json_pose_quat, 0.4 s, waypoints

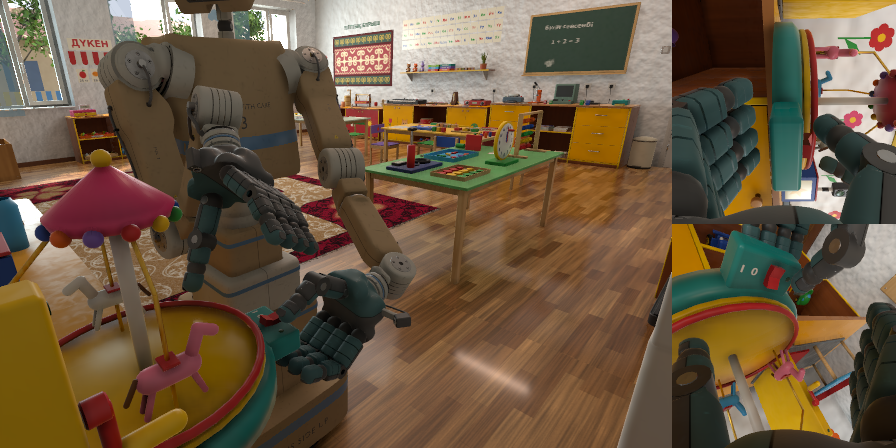R 519 -290 868, 61 -28 -74, 76 47 45, 156, tips 0 -96 181, 43 93 184, 14 93 184, -14 93 184, -43 93 184. L 578 -244 736, 6 -100 0, 0 0 100, 61, tips 0 46 180, 43 -41 183, 14 -41 183, -14 -41 183, -43 -41 183. Camera 1003 -554 1107, -68 65 -34, 69 72 -2
{"right": {"position": [0.519, -0.290, 0.868], "rotation": [0.357, 0.511, 0.780, 0.055], "gripper": 0.156, "thumb": [0.000, -0.096, 0.181], "index": [0.043, 0.093, 0.184], "middle": [0.014, 0.093, 0.184], "ring": [-0.014, 0.093, 0.184], "little": [-0.043, 0.093, 0.184]}, "left": {"position": [0.578, -0.244, 0.736], "rotation": [0.705, 0.708, 0.022, 0.020], "gripper": 0.061, "thumb": [0.000, 0.046, 0.180], "index": [0.043, -0.041, 0.183], "middle": [0.014, -0.041, 0.183], "ring": [-0.014, -0.041, 0.183], "little": [-0.043, -0.041, 0.183]}}

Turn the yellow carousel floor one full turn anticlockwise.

{"right": {"position": [0.518, -0.286, 0.873], "rotation": [0.360, 0.509, 0.780, 0.054], "thumb": [0.000, -0.097, 0.180]}, "left": {"position": [0.578, -0.212, 0.736], "rotation": [0.708, 0.706, 0.021, 0.021], "gripper": 0.118, "thumb": [0.000, 0.078, 0.181], "index": [0.043, -0.070, 0.183], "middle": [0.014, -0.070, 0.183], "ring": [-0.014, -0.070, 0.183], "little": [-0.043, -0.070, 0.183]}}
